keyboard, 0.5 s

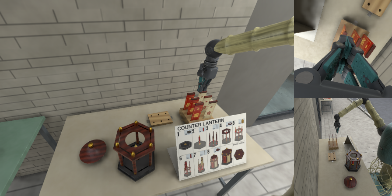R 327 423 640, 0 100 1, -34 -1 94, 0. Base. Head -15 37. Camera 763, 0 61 79, 100 0 0

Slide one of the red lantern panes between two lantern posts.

> d17 f61 w11 e5 z33
